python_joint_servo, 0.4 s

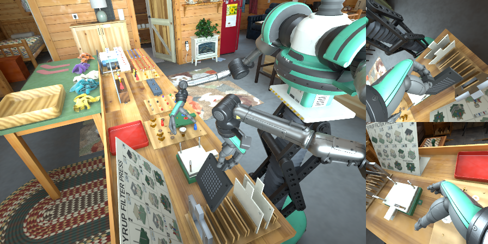R joints 24 31 -26 73 81 -66 2, 474 -143 114, -41 61 -68, 91 33 -25, 96, tips 15 -12 123, 21 106 124, 4 106 125, -13 107 122, -28 104 102. L joints 55 62 -65 114 84 -91 -121, 383 233 225, 46 1 -89, 87 19 45, 5, tips 15 -38 124, 24 -58 125, 7 -58 125, -10 -43 56, -22 -42 51. Torso joints 438. Base. Camera 528 661 719, -5 -81 -58, -99 10 -5
right.servo_j([0.419, 0.541, -0.460, 1.277, 1.406, -1.143, 0.030])
right.gripper.move(0.096)
right.move_thumb(0.015, -0.012, 0.123)
right.move_index(0.021, 0.106, 0.124)
right.move_middle(0.004, 0.106, 0.125)
right.move_ring(-0.013, 0.107, 0.122)
right.move_little(-0.028, 0.104, 0.102)
left.servo_j([0.962, 1.080, -1.139, 1.996, 1.463, -1.596, -2.118])
left.gripper.move(0.005)
left.move_thumb(0.015, -0.038, 0.124)
left.move_index(0.024, -0.058, 0.125)
left.move_middle(0.007, -0.058, 0.125)
left.move_ring(-0.010, -0.043, 0.056)
left.move_little(-0.022, -0.042, 0.051)
torso.move(0.438)
base.move(0.000, 0.000, 0.000)

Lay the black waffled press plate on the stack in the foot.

right.servo_j([0.418, 0.542, -0.459, 1.278, 1.407, -1.143, 0.030])
left.servo_j([0.935, 0.995, -1.235, 2.242, 1.018, -1.531, -1.821])
left.gripper.move(0.000)
left.move_thumb(0.024, -0.087, 0.088)
left.move_index(0.018, -0.030, 0.110)
left.move_middle(0.005, -0.032, 0.108)
left.move_ring(-0.011, -0.043, 0.056)
